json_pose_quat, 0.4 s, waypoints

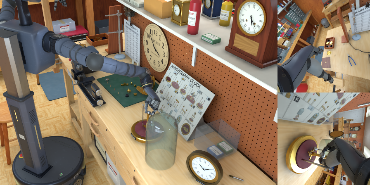R 89 -802 124, -62 6 -78, -2 -100 -6, 9, tips 16 29 124, 16 62 125, 7 45 63, -10 43 56, -22 42 51. L 541 175 456, 0 0 -100, -100 0 0, 96, tips 15 12 123, 21 -106 124, 4 -106 125, -13 -107 122, -28 -104 102. Base. Camera -1114 -1381 1111, 74 40 -54, 48 -88 0
{"right": {"position": [0.089, -0.802, 0.124], "rotation": [0.030, -0.945, 0.002, 0.327], "gripper": 0.009, "thumb": [0.016, 0.029, 0.124], "index": [0.016, 0.062, 0.125], "middle": [0.007, 0.045, 0.063], "ring": [-0.010, 0.043, 0.056], "little": [-0.022, 0.042, 0.051]}, "left": {"position": [0.541, 0.175, 0.456], "rotation": [0.000, 0.707, -0.707, 0.000], "gripper": 0.096, "thumb": [0.015, 0.012, 0.123], "index": [0.021, -0.106, 0.124], "middle": [0.004, -0.106, 0.125], "ring": [-0.013, -0.107, 0.122], "little": [-0.028, -0.104, 0.102]}, "base": [0.000, 0.000, 0.000]}

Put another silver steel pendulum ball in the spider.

{"right": {"position": [0.089, -0.801, 0.087], "rotation": [0.028, -0.945, 0.002, 0.325], "gripper": 0.000, "thumb": [0.017, 0.043, 0.120], "index": [0.017, 0.050, 0.120], "ring": [-0.010, 0.044, 0.056], "little": [-0.021, 0.041, 0.051]}, "left": {"position": [0.541, 0.176, 0.456]}}
